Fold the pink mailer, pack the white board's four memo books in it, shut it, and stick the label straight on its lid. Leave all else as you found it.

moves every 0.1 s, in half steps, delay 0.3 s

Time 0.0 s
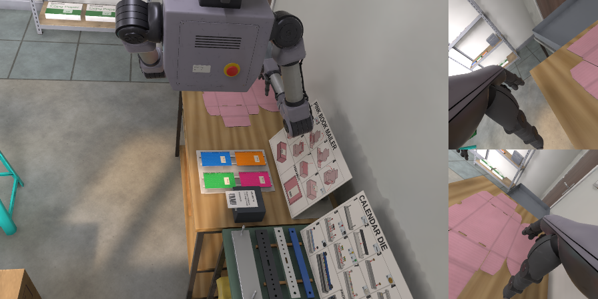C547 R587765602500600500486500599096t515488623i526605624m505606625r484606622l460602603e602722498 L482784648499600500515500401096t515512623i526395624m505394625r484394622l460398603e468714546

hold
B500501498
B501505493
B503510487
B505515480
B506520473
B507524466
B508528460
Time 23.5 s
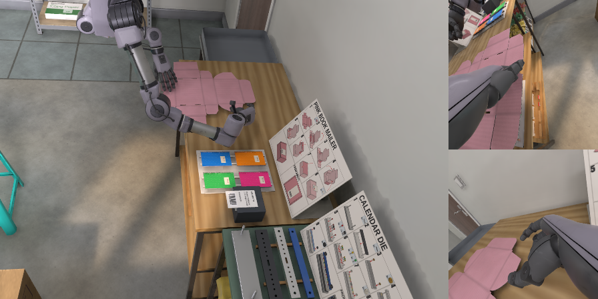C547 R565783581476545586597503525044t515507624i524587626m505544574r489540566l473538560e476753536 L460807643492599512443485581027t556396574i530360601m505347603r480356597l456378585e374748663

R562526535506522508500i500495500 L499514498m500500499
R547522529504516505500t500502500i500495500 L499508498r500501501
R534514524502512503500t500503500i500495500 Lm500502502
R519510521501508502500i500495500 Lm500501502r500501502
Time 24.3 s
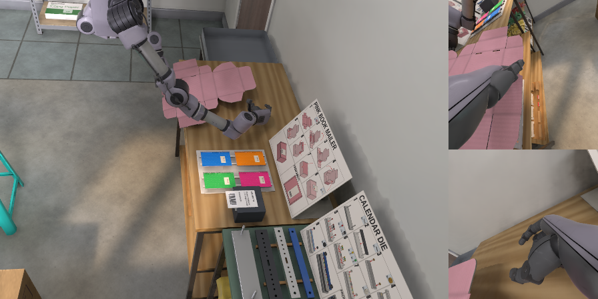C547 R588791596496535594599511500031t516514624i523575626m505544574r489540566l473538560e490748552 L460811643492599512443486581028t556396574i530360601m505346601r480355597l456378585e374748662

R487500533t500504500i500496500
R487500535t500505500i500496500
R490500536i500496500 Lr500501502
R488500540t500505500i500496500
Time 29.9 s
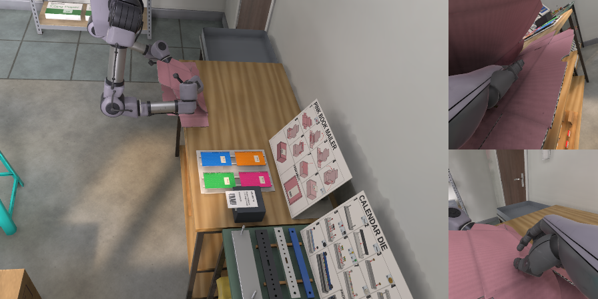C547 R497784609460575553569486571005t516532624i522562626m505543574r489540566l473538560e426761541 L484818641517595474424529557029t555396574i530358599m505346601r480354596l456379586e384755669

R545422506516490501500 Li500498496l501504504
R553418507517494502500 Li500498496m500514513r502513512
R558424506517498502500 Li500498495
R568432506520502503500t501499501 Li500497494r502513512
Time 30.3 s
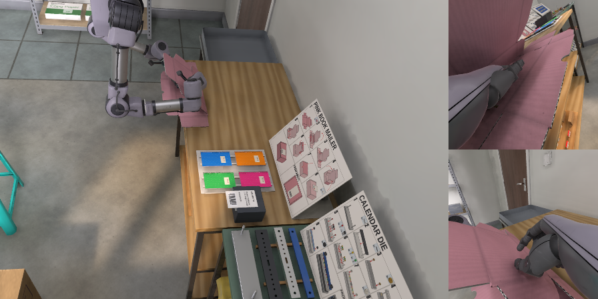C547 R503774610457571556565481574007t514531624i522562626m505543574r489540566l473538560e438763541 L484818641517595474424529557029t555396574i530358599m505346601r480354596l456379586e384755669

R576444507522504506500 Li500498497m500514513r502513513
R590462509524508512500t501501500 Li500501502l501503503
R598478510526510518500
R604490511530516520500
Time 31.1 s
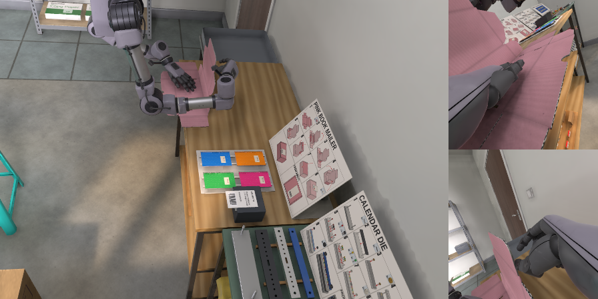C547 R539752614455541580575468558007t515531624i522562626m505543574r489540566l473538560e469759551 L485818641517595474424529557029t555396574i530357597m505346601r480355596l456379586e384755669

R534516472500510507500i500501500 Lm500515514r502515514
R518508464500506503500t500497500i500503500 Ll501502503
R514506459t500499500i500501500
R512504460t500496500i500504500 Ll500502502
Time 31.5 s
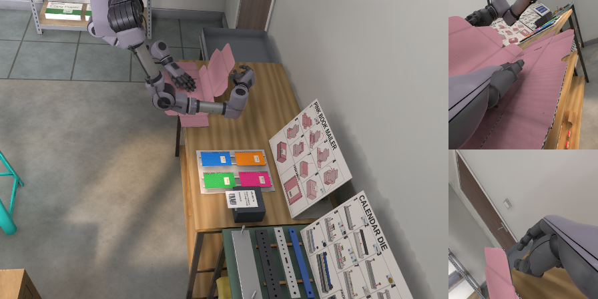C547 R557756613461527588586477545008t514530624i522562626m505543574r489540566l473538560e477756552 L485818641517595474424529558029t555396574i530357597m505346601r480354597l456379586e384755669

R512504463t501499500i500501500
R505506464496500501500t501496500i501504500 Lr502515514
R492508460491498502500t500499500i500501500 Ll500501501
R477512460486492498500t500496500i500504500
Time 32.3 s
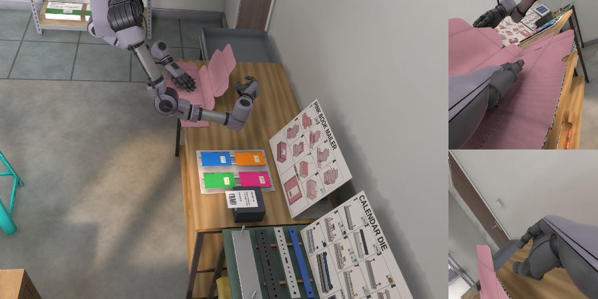C547 R559759594460534585586481548017t515524624i522569626m505543574r489540566l473538560e479752539 L485817641517595474424530557029t555396574i530357597m505346602r480355597l456379586e385755669

R402524477461472475500t500499500i500501500
R386528479457468470500t500496500i500503500 Lr502516515
R382528484459468469500t500494500i500506500 Ll500500501
R421518492474480479500t500491500i501509500
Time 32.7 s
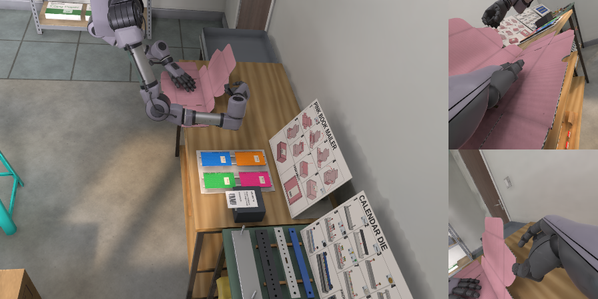C547 R545764588456557569577485562020t515522624i523571626m505543574r489540566l473538560e472753531 L485817641517595473424530557029t555396574i530357597m505346602r480355597l456379586e385755669

R473506498491492492500t500491500i501509500 Lm500515514
Lr502517516l500501501
hold
Lm500516514r502517516l500501501
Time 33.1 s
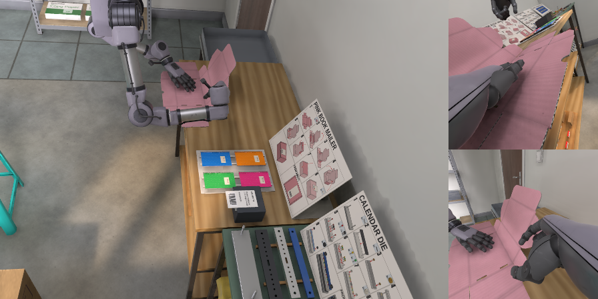C547 R524770583459581541560490579030t515516624i523578626m505543574r489540566l473538560e457753521 L484818641517595473423530557029t555396574i530357597m505346601r480354596l456378585e385755669

Rt500499500 Lr502518516l500500499
R497500502 Lm500516514
hold
R497502502 Lm500516515
hold
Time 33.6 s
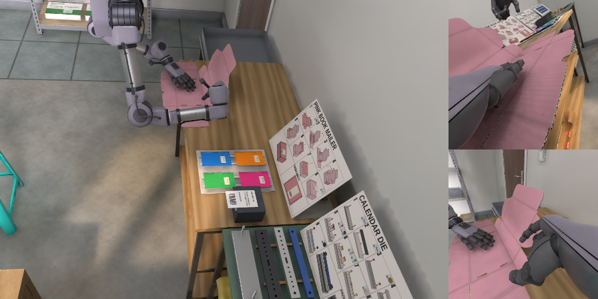C547 R524770583459582540560490580039t515509624i524583626m505543574r489540566l473538560e458753521 L485817641517595474424530557029t555396574i530357597m505347602r480355597l456379587e385755669

Ll500499498
Lm500515514l500499498
R497496500 L487524500l500499497
R497484500e500484500 L487512500l500498496e514492505
R498468501e500466500 L489496499l500498495e514474505
R498456501e500456500 L490478500l499497495e511462504
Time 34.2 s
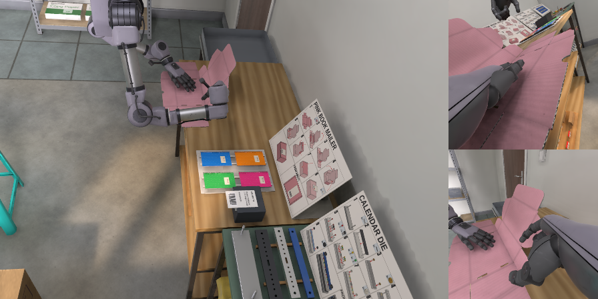C547 R524770583459582541560490580040t515509624i524583626m505543574r489540566l473538560e457753521 L485817641517595474424530557029t555396574i530357597m505347602r480355597l456379587e384755669

R497450500e503456498 L490462500m500512510r502514511l500499498e505460506
R497454500e502456499 L493462500m500509507r501506505l500501502e504460505
R500458500e500458500 L498460501m500495496r499493495e504460502
R500460500e498458501 L500460500m500489490r498485488e503460500
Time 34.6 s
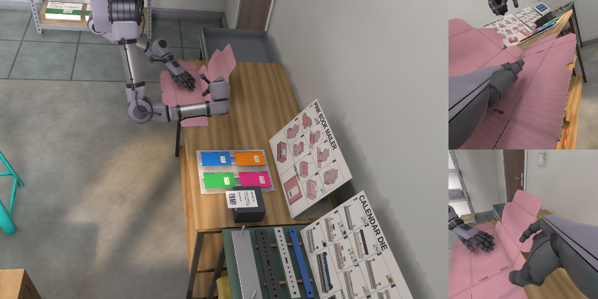C547 R524762583459582540560490580040t515509624i524583626m505543574r489540566l473538560e458744520 L484812641512596475422525558023t555396574i530357597m505358613r481367609l455377583e385748669

R500460500e498458501 L500460500m500488490r499487488e502460499
R500468500e498462504 L500468500m500490491r499493492e503460498
R500480500e496470505 L500480500r500497496e503468498
Lm500498497r500497496
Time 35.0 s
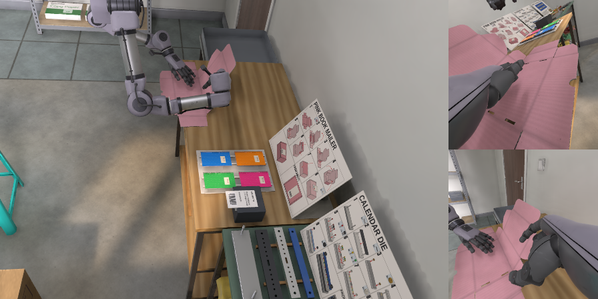C547 R524753583459582540560490580040t515509624i524583626m505543574r489540566l473538560e458737520 L483804641509597476422522558024t555396574i530357597m505356612r481363606l456378585e386741669

Lm500498497
Lm500499499
hold
Lm500501501
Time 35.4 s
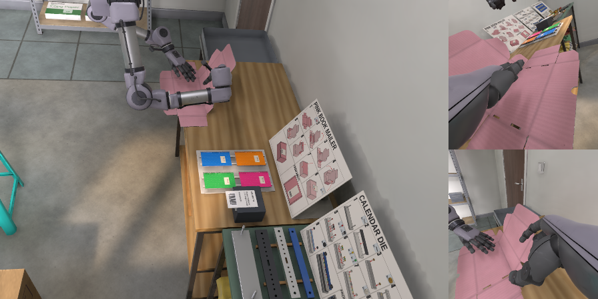C547 R524749583459582541560490580040t515509624i524583626m505543574r489540566l473538560e457731521 L483800641509597476422522558029t555396574i530357597m505347603r480358601l456378585e386735669

Lm500499499 B500497504
Lm500500499 B500492513
Lm500501500 B501488519
Lm500501501 B501490515
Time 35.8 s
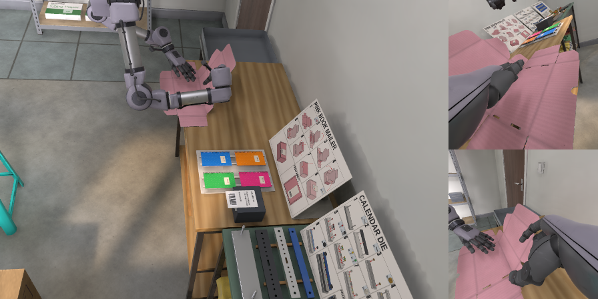C547 R523749583459582541560490580040t515509624i524583626m505543574r489540566l473538560e457731521 L483800641509597476421522558029t555396574i530357597m505346602r480358601l456378585e386735669

hold
hold
hold
hold
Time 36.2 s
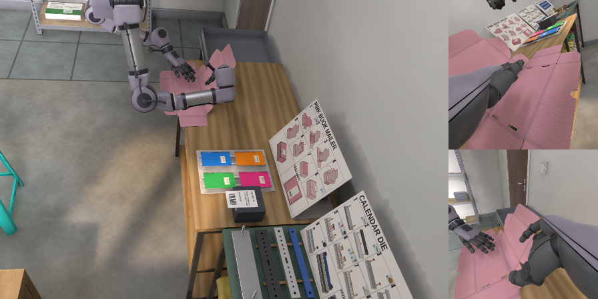C547 R526749583457582538556490582040t515509624i524583626m505543574r489540566l473538560e463731518 L483800639510597476419522554029t555396574i530357597m505346602r480358601l456378585e385735663

hold
hold
R494504505499496498500t500499500i500501500 L493502500502500499500
R463522521491478484500i500502500 L458508497507502492500
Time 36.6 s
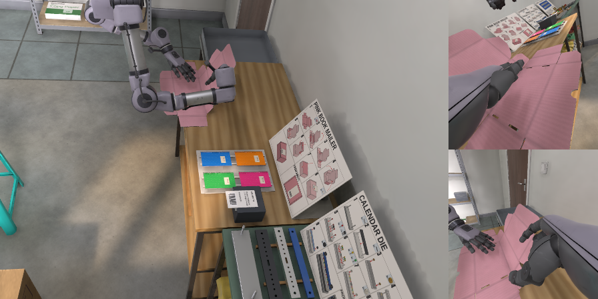C547 R526749583458582539556490582040t515509624i524583626m505543574r489540566l473538560e462731518 L483800639510597476419522555029t555396574i530357597m505346602r480358601l456378585e385735664

R430542536484458472500t500498500i500503500 L420514494511502484500
R417554546483450468500t500498500 L401518493509502483500
R429556549486452468500t500498500i500502500 L408520492506504485500
R449554549487458470500 L420522494501506489500
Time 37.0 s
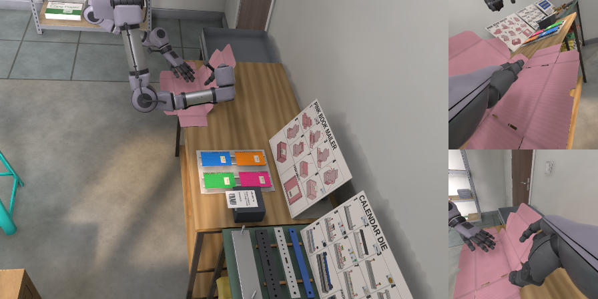C547 R521752586460587530545490589041t515508624i524585626m505543574r489540566l473538560e458734523 L477801639514597479421523556029t555396574i530357597m505346602r480358601l456378585e377730661

R463554551489466473500 L422524494497506490500
R475558557491470474500 L423526491493506490500
R485560562491474474500 L426530491493506490500
R496560564492476476500 L444534495493506490500
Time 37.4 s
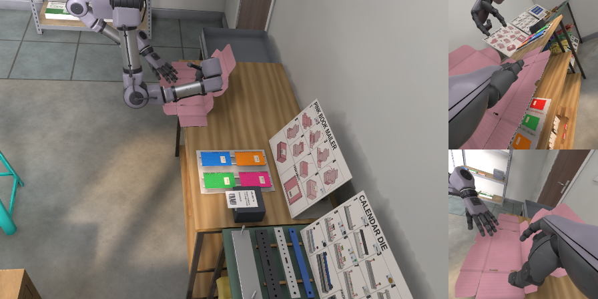C547 R507765596476597509512494599044t514506624i524587626m505543574r489540566l473538560e448741539 L458805637523595481425530559029t555396574i530357597m505346602r480358601l456378585e365721655

R500562563491480479500 L461540495493506490500
R503564553492486483500 L480548490491506489500
R506568544495490486500 L492554483490506490500
R510572530 L500554480491506492500
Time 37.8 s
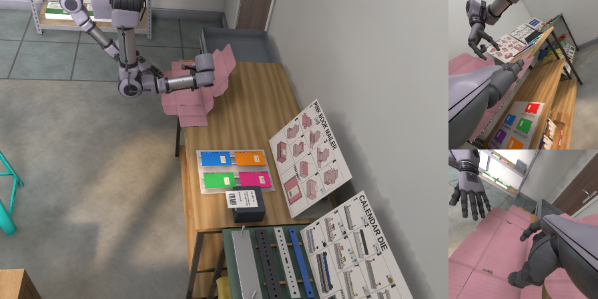C547 R505777607491600500493499600044t515506624i524587626m505543574r489540566l473538560e443744555 L444811636529592475430538560029t555396574i530357597m505346602r480358601l456378585e363718654

R513572520500498497500 L507548482492504493500
R510562513 L524534489
R506550508 L540518497
R502538503 L547508502
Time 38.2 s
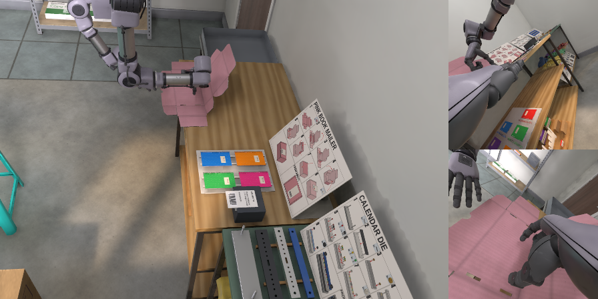C547 R507794617500600496485504599044t515506624i524587626m505543574r489540566l473538560e441743568 L442823632536587467436549560029t555396574i530357597m505346602r480358601l456378585e374727655

R501528502 L545504503
L527492502
R500522497 L510480503
R499522498493502498500i500503500 L500470503l500499499
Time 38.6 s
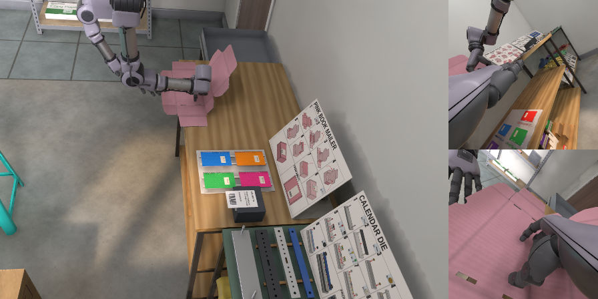C547 R508803619500600497485503599044t515506624i524586626m505543574r489540566l473538560e443743568 L449827631536587466437550559029t555396574i530357597m505346602r480358601l456378586e379731655

L501460504
L505454506505500504500l500498498
Ri500504501 L509450508510500507500l500498498
Rt501499500 L516448511516502511500l499495494
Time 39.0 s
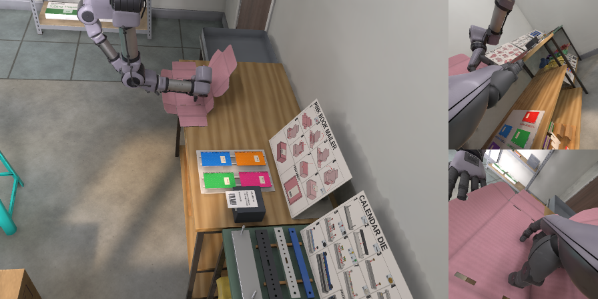C547 R508803619499600499484501599043t514506624i524585625m505543574r489540566l473538560e443743567 L453822631535587465436549559029t555396574i530357597m505346602r480358601l456379587e377729655

Ri501505501 L523446513519502515500l498493491
L529452515519500515500
L537456515518500517500
Ri501505501 L539462515517502515500l498493490
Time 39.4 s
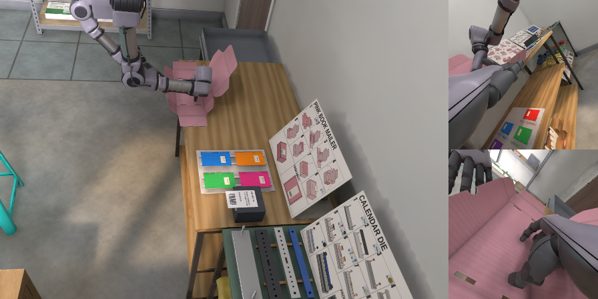C547 R508803620500600499484501599044t515506624i524586625m505543574r489540566l473538560e444743567 L455813633526593473433537564029t555396574i530357597m505346602r480358601l457383592e370725655

L541472517515504513500l498493490
L539484518514504515500
L536496518511504511500l499496492
L533506517509506508500l499497493
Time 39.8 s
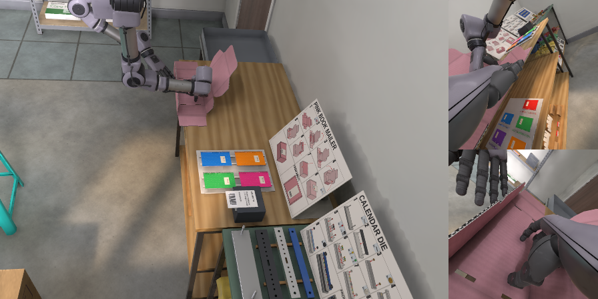C547 R509803620500600499485501599045t515505624i524587626m505543574r489540566l473538560e444743567 L461805636514598487430519569029t555396574i530357597m505346602r480358601l456379588e371726659

L532514519505506506500l500500499
L527520519504506505500l501503503
L523522520501506502500r500497495l500502503
L519518515500502503500r500497496l500501503
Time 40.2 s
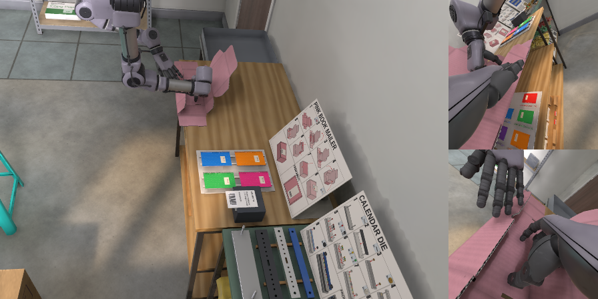C547 R509803619500600500485500599045t515505624i524587626m505543574r489540566l473538560e444743567 L469804640506600494432509573029t555396574i530357597m505346602r480358601l455375581e378731663

L514510509r500498497
Ri501505500 L501502502499492506500r500499497
L488494497497492502500r500499496
L471490495492494499500
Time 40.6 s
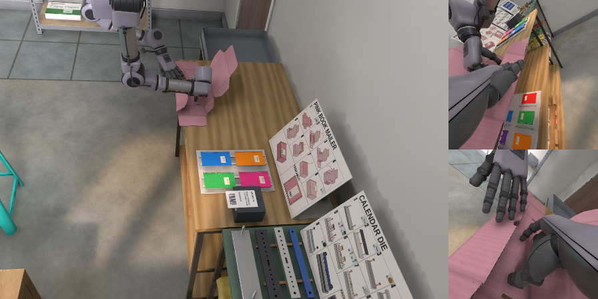C547 R509803620500600500486500599045t515505624i524587626m505543574r489540566l473538560e444743567 L471806642508599493438510578029t555396574i530357597m505346602r480355598l456377584e381733666

L455492494489496496500
L441506495488496494500r500500499l500502502
L436522499490498493500r500499501
L432528504492498496500r500499501l501503503
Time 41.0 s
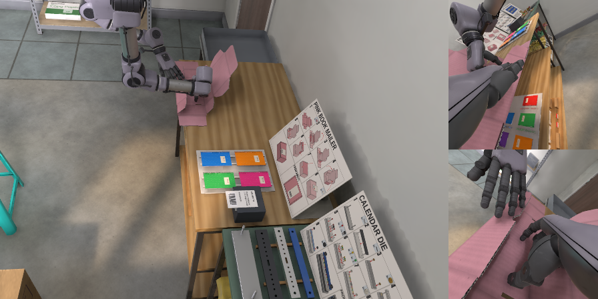C547 R509803619500600500485500599046t515505624i524588626m505543574r489540566l473538560e444743567 L467804641511599488437516576029t555396574i530357597m505346602r480355595l456377585e375729666

L433528514494498499500r500501503
L442520527497500502500l501505506
Ri500503500 L456510538501502504500l501505507
L464500555502506506500l501505507
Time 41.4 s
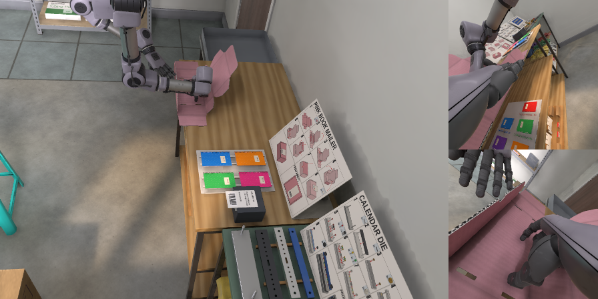C547 R509803619500600500485500599046t515505624i524588626m505543574r489540566l473538560e444743567 L456806640518597481438526574029t555396574i530357597m505346602r480353595l454373578e367724665

L465488570502508506500
L467480586505510506500l500500501
L471476597506514505500
L475470609506516505500
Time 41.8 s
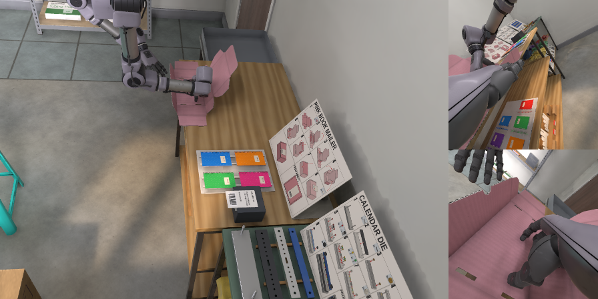C547 R509803619500600500485501599046t515505624i524588626m505543574r489540566l473538560e444743567 L447807650516597480440525576029t555396574i530357597m505346602r480355597l456378586e364720677

L479468611509516506500
L489480568508510504500
Ri500504500 L493494520
hold
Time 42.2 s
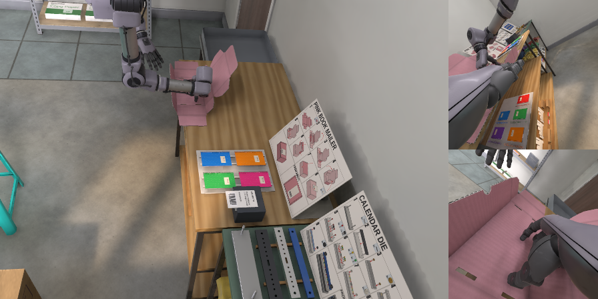C547 R509803620500600499485501599046t515505624i524587625m505543574r489540566l473538560e444743567 L441801672510598483448520583029t555396574i530357597m505346602r480355598l456378586e364710704

hold
L497500502
hold
L497500502
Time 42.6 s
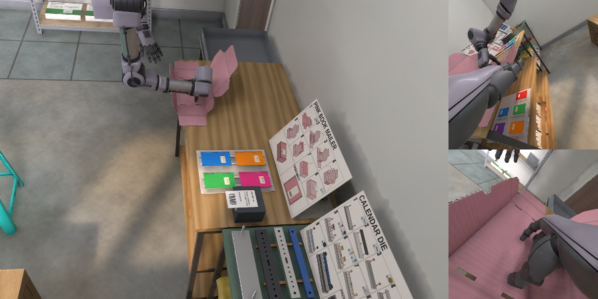C547 R509803619500600499485501599046t515505624i524588625m505543574r489540566l473538560e444743567 L440799677509598485450517585029t555396574i530357597m505346602r480355598l456378586e365708707

Ri500503501 L494500505
hold
hold
hold
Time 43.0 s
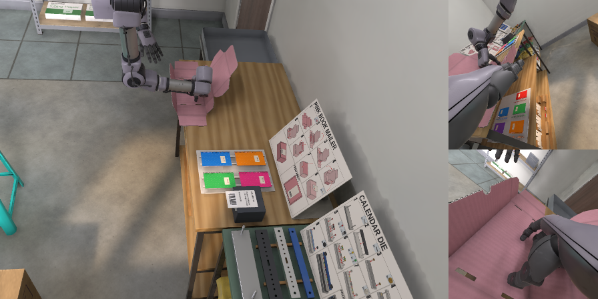C547 R509803620500600499485501599046t515505624i524588625m505543574r489540566l473538560e444743567 L440799678509599485450517585029t555396574i530357597m505346602r480355598l456378586e365708707

Lt502501500i500501501
Lt515514508i499507508m500516513r500503503
Lt523541526i498519518m500560524r504540522l503515512
Lt506569542i497526521m500597498r508586510l512555517
Lt466586542i497526517m500585462r508592472l516579488
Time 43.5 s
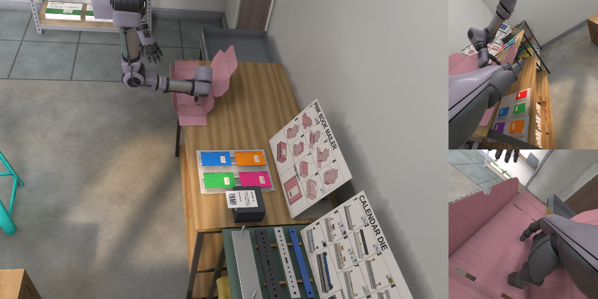C547 R509803620500600499485501599045t515505624i524587626m505543574r489540566l473538560e444743567 L440799678509599485450517585029t557397575i530358598m505347603r480355598l456378586e364708707

Lt444574524i498520511m500544451r504557448l512562463
Lt455542507r501518465l505525461
Lt478522497m500501491
Lt489510497m500500497r500500494l500500493
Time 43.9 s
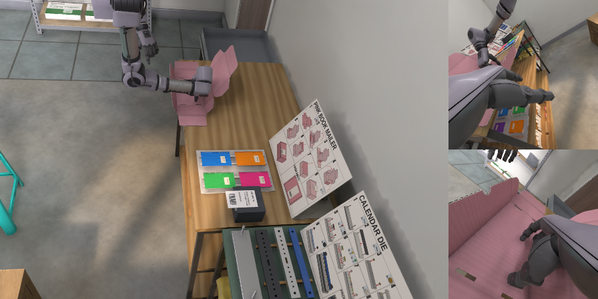C547 R509803620500600499485501599045t515505624i524587626m505543574r489540566l473538560e444743567 L440799678509599485450517585052t542490626i526390623m505455584r489458582l473459580e365708707

Lm500500499
L514496509500500503500
L559482525498500507500
L596470537499500511500
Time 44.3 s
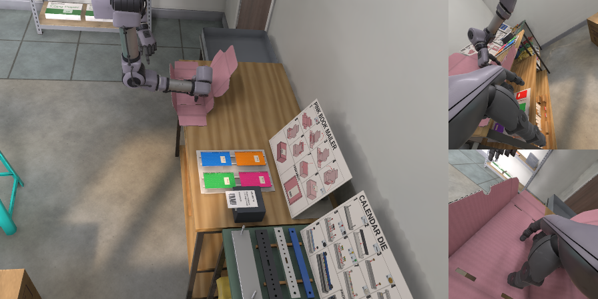C547 R509803620500600499485501599045t515505624i524587626m505543574r489540566l473538560e444743567 L440799678509599485450517585071t518511623i526395624m505456575r489460568l473462561e364708707

L607470541500498513500
L599476537499496511500
L597478534499494511500
L594482531497494512500
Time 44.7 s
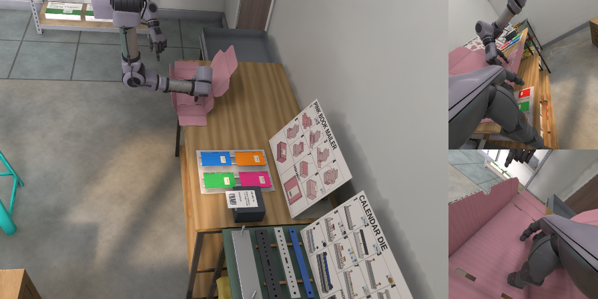C547 R509803620500600499485501599045t515505624i524587626m505543574r489540566l473538560e444743567 L458794685502599484449514585072t515512623i526395624m505457574r489460566l473462560e377714715

L588490523497494512500
L589496518497490512500
L602502515497484515500
L610510512493480518500
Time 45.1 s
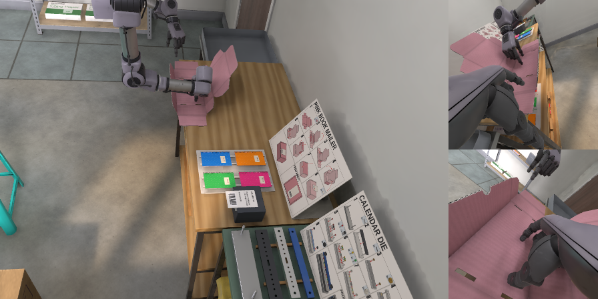C547 R509803620500600499485501599045t515505624i524587626m505543574r489540566l473538560e444743567 L478790691494598482444512582072t515512623i526395624m505457574r489460566l473462560e395724716

L609516507492476519500
L592520505492474516500
L567524502493476513500
L542526493493480513500
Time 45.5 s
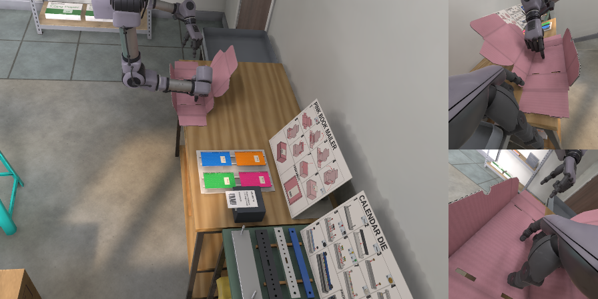C547 R509803620500600499485501599045t515505624i524587626m505543574r489540566l473538560e444743567 L499792693485596476433508574072t515512623i526395624m505457574r489460566l473462560e413731712

Ri500504500 L522526476493484510500
L508526461493488508500
L502524456495492506500
L497516460501496502500
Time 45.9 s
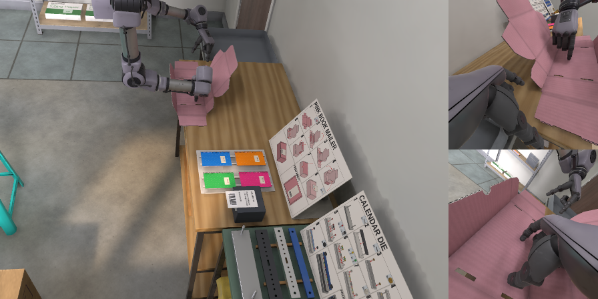C547 R509803620500600499485501599045t515505624i524587626m505543574r489540566l473538560e444743567 L513797691479591465420505560072t515512623i526395624m505457574r489460566l473462560e432735705

L479504473510506493500
Ri500503500 L461494485516518485500
L451490489523526477500
L452490486525532473500
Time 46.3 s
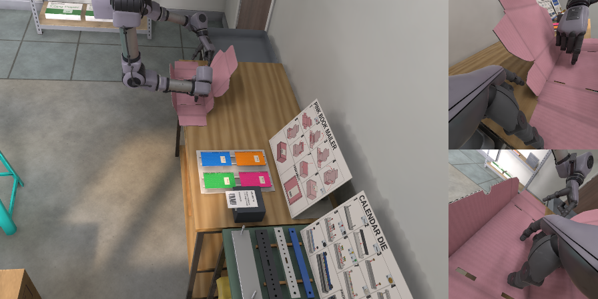C547 R509803619500600499485501599046t515505624i524588625m505543574r489540566l473538560e444743567 L513800682479592466419504559072t515512623i526395624m505457574r489460566l473462560e430737700

L464492480521536471500
L484492472517536469500
L493490465514538466500
L495492461510536467500
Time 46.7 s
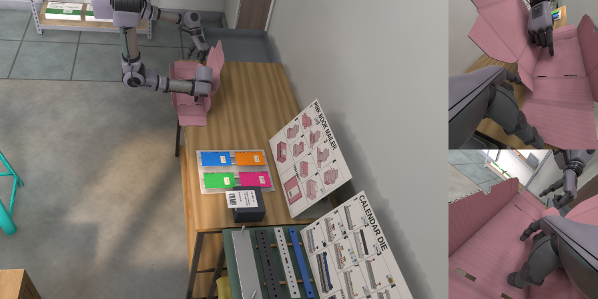C547 R509803620500600499485501599045t515505624i524587625m505543574r489540566l473538560e444743567 L505799680490598484433506574072t515512623i526395624m505457574r489460566l473462560e420738700

L496494458509528468500
Ri500503501 L500498457511516471500
L508504451514506472500i500499499
L515508451516500475500i500500499
